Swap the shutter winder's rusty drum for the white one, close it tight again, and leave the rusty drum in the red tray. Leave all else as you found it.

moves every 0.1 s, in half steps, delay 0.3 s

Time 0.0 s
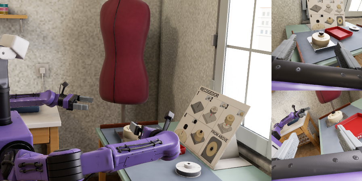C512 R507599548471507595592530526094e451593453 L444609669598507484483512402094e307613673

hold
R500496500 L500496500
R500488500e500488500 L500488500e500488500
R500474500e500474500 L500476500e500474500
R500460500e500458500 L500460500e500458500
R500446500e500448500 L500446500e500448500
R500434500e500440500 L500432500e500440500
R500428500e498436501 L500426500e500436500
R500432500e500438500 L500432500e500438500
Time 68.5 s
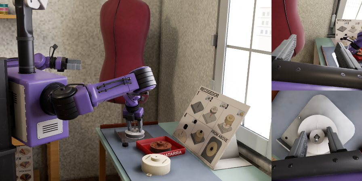C512 R503638652512594532593501462048e505554557 L428562704599507513512512401094e295567667

R522432398497530503500
R528460371495536504500
R530474358495538504500
R530486352495540504500
R530490352496540501500
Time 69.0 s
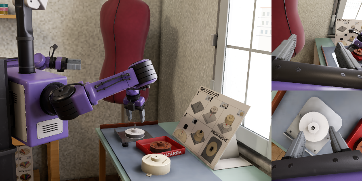C512 R505622645514594531589501455058e505546548 L428562704599507513512512401094e295567667

R531496349496540501500
R531498349496540501500
R531502349496540501500
R532504351496540501500
R532508351496540499500
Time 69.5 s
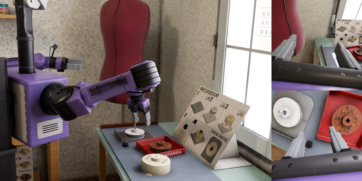C512 R511618617520595525575501434058e505545523 L428562704599507513512512401094e295567667

R530512352497540499500
R528516352497540499500
R528522357499540498500e422686393
R524528366499538498500
R522534379497536499500
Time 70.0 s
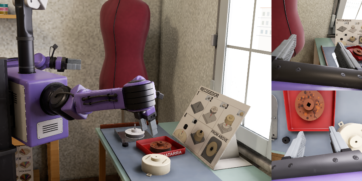C512 R517619589525595518556501417058e498557496 L428562704599507513512512401094e295567667

R516536407497530499500
R513534435497522499500
R507526464
hold
hold
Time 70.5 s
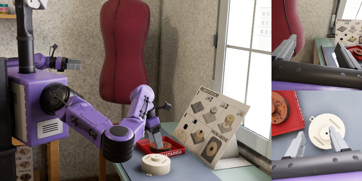C512 R522623564530595512535501406058e483589479 L428562703599507513512512401094e295566667

hold
R499500498
hold
R499502498
R500514500
R500526500
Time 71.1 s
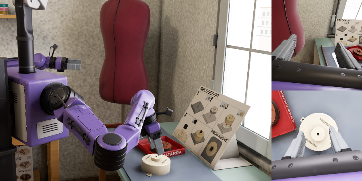C512 R523627560531595510530500404058e479592477 L428562704599507513512512401094e295566667

R500534500
R499536498
R499532498
R500524500
R500514500
hold
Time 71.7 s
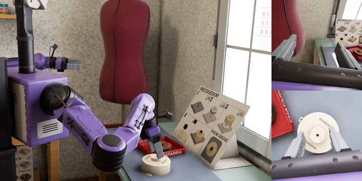C512 R523631560531595510530500404058e478593477 L428562704599507513512512401094e295566667

hold
R500502500500500500460
R500500500500500500460
R500500500500500500460
hold
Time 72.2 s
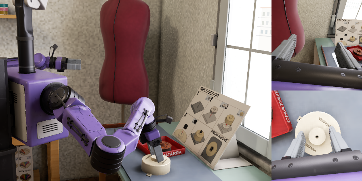C512 R523634560531595510530500404058e477594476 L428562704599507513512512401094e295566667

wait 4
R500474500
R499448504
R495414525498492501500
R489398550499484503500
R480404588499474503500
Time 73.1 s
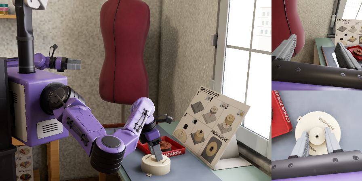C512 R523634560531595510530500404039e477594476 L428562704599507513512512401094e295566667

R476422615499470503500
R471444638499466503500
R469458646499466503500e573304609
R467468651501464502500
R464476656503464503500
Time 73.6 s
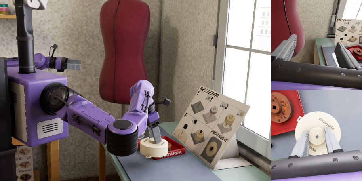C512 R520617570529595512540500408039e489579483 L428562703599507513512512401094e295566667

R463482661503462503500
R462488663505464503500
R462492663504462501500
R461496661504464501500
R461500661504462501500
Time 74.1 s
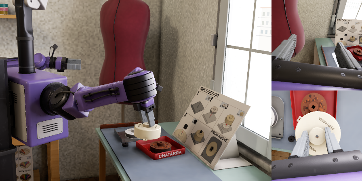C512 R515611598524596516559499419039e501547506 L428562704599507513512512401094e295566667

R463504661504464501500
R465512660506462498500
R465524654506464498500
R471548625506470498500
R480570588504478499500
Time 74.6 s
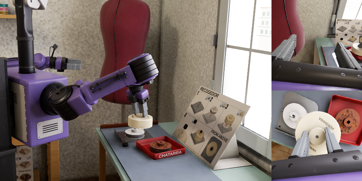C512 R508610629519596522577500436039e503539535 L428562704599507513512512401094e295566667

R491576549504486499500
R497568522
R501544508
R501524502
hold
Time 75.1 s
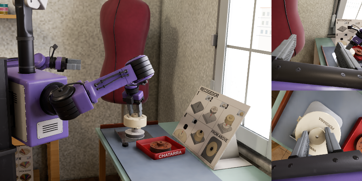C512 R503619651515595527587500451039e502544555 L428562704599507513512512401094e295566667

hold
hold
hold
R499508498
R499516498
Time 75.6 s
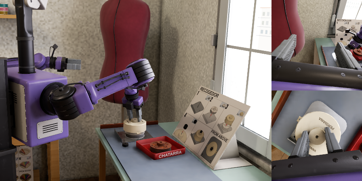C512 R503624652515595528588500452039e503547557 L428562704599507513512512401094e295566667

R499526498
R500530500
R500534500
R500534500
R500530500
R500524500
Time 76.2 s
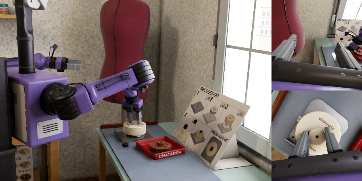C512 R503628652515595528588500452039e503549557 L428562704599507513512512401094e295566667

R500514500
R500506500500502500500
hold
hold
hold
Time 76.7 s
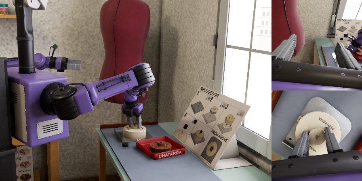C512 R503633652515595529588500453039e503551559 L428562704599507513512512401094e295566667

R500502500500500500513
hold
hold
hold
hold
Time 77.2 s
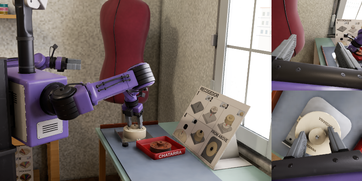C512 R503633652515595528588500452052e503551559 L428562704599507513512512401094e295566667

hold
R500478500500500500494
R499456498498496501500
R497438490492472494500
R493436479486442488500
R486450464479414481500
R482466451474396479500
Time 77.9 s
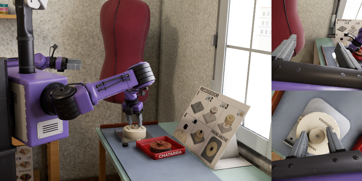C512 R503630652515595528588500453046e503550558 L428562704599507513512512401094e295566667

R480482443474386479500
R479492440472382479500
R478500438475380481500
R478504438476380483500
R480508437476380485500
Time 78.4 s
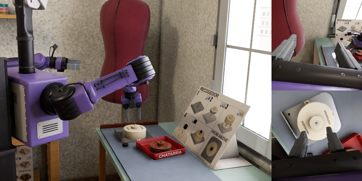C512 R500622645512597523598485510046e503544553 L428562704599507513512512401094e295566667

R480510437477380486500
R480514437477378488500
R479518440478378490500
R479522442479378494500
R480528443482378495500
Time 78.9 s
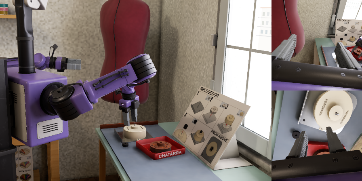C512 R496623633508599515559483579046e503541547 L428562704599507513512512401094e295566667

R481532447482378497500
R483538453485378499500
R485542461485384500500
R488542470488396502500
R494536481490418501500
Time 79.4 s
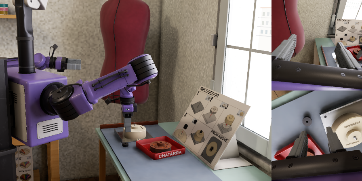C512 R492628621503600506474495596046e504542541 L428562704599507513512512401094e295566667

R496528489492440502500
R498516494496464501500
hold
hold
hold
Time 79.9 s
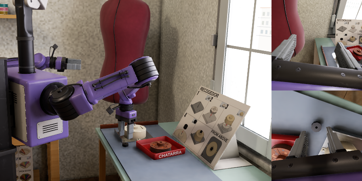C512 R491635617500600501429500571046e505543542 L428562704599507513512512401094e295566667

R500500500
hold
R500500500500502500500
R500502500500508500500
R500502500500518500500
R500504500500530500500
R500506500500540500500
R500506500500546500500
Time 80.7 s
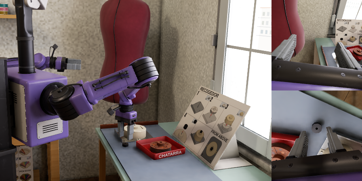C512 R490635617500600500427500568046e505544542 L428562704599507513512512401094e295566667

R500506500500550500500
R500506500500552500500
R500506500500552500500
R500508500500552500500
R500506500500552500500
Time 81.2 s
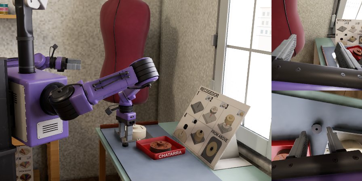C512 R490636617500600500445500584046e505544543 L428562704599507513512512401094e295566667

R500506500500552500500
R500506500500552500500
R500506500500552500500
R500508500500550500500
R500506500500550500500
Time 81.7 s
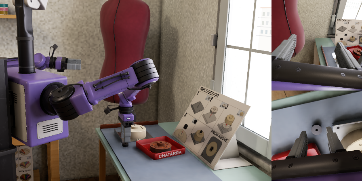C512 R490638617500600500477500597046e505545543 L428562704599507513512512401094e295566667

R500506500500550500500
R500506500500552500500
R500508500500552500500
R500508500500552500500
R500506500500552500500
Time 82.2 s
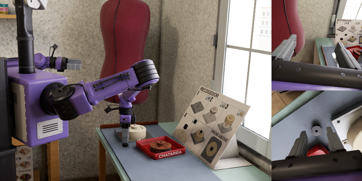C512 R490639617500600500515500599046e506546544 L428562704599507513512512401094e295566667

R500506500500550500500
R500506500500548500500
R500506500500542500500
R500506500500538500500
R500512500500528500500
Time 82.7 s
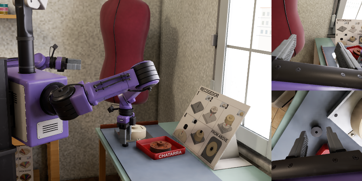C512 R490640617500600500545500590046e506547544 L428562704599507513512512401094e295566667

R499518498500520500500
R499524498500512500500
R500524500
R500518500
hold
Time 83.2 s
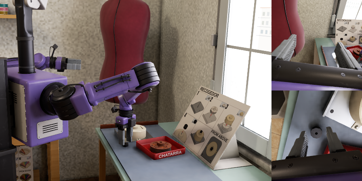C512 R490642617500600500565500576046e506548544 L428562704599507513512512401094e295566667

hold
R500500500500500500460
R500500500500500500460
R500500500500500500472
hold
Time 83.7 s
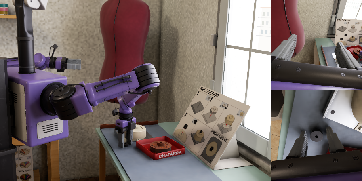C512 R490645617500600500567500575046e507550545 L428562704599507513512512401094e295566667

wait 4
R500474500
R500452500500498500500
R501436502500484500500
R502438506500468500500
R504444511500456500500
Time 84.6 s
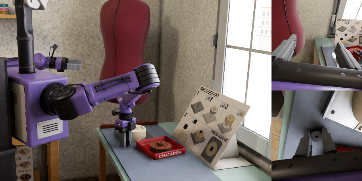C512 R490645617500600500567500575027e507550545 L428562704599507513512512401094e295566667

R507450521500450500500
R509456527500448500500
R510460532500446500500
R514466536500446500500
R515470539500446500500
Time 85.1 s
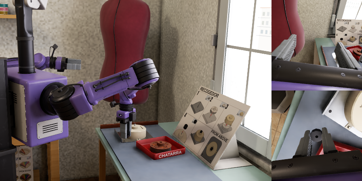C512 R491634618500600500551500586027e505545543 L428562704599507513512512401094e295566667

R516474543500446500500
R515478546500448500500
R515480548500446500500
R515482548500446500500
R517484547502446499500
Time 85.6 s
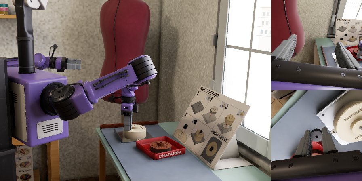C512 R493627625500600500518500598027e503542547 L428562704599507513512512401094e295566667

R518488549502446499500
R518490549502448499500
R516494550499448498500
R516496550499446498500
R516498550499446498500
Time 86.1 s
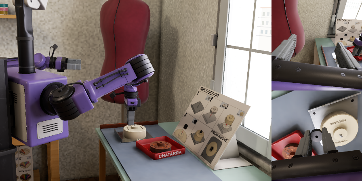C512 R496623634500600500482500598027e502543555 L428562704599507513512512401094e295566667

R518502549500446500500
R518506549502448499500
R516514543502450499500
R514518537502454499500
R509520527500462500500
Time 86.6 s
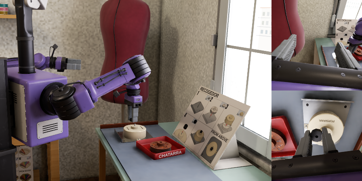C512 R500623645500600499446501584027e498546565 L428562704599507513512512401094e295566667

R505518515500472500500
R502512508
hold
hold
hold
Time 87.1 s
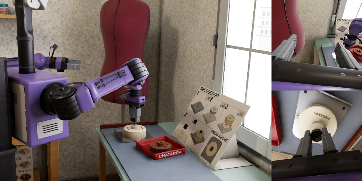C512 R502626651500600500426500568027e497549570 L428562704599507513512512401094e295566667

hold
R499504498
R499510498
R499514498
R499516498
R500516500
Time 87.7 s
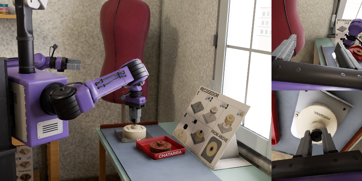C512 R502627651500600500424500565027e497549570 L428562704599507513512512401094e295566667

R500516500
hold
hold
hold
R500502500500546500500
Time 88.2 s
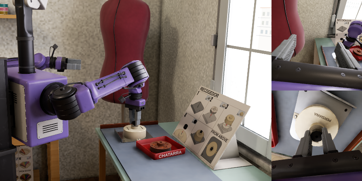C512 R502630651500600500424500566027e497551570 L428562704599507513512512401094e295566667

R499502498500592500500
R499502498500634500500e498496501
R499502498500650500500
R499502498500656500500
R499502498502658499500
R499502498502658499500
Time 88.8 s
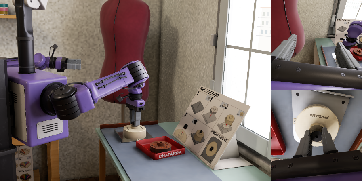C512 R502630651500600500451500587027e497551571 L428562704599507513512512401094e295566667

R499502498502658499500e497494503
R499502498500658500500
R499502498502660499500
R499502498502660499500
R499502498502660499500
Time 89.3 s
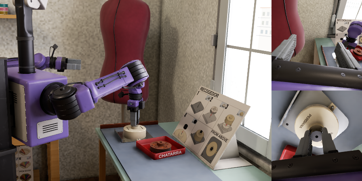C512 R502630651500600500550500587027e497550571 L428562704599507513512512401094e295566667

R499502498502658499500
R499502498500658500500
R499502498500658500500e495492504
R499502498500660500500
R499502498500660500500
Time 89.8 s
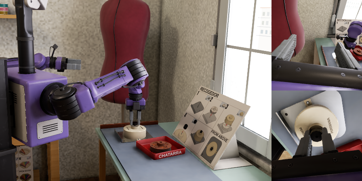C512 R502630651500600500600500500027e496550571 L428562704599507513512512401094e295567667

R499502498500660500500
R499502498500658500500
R499502498500658500500
R499502498500658500500
R499502498500658500500
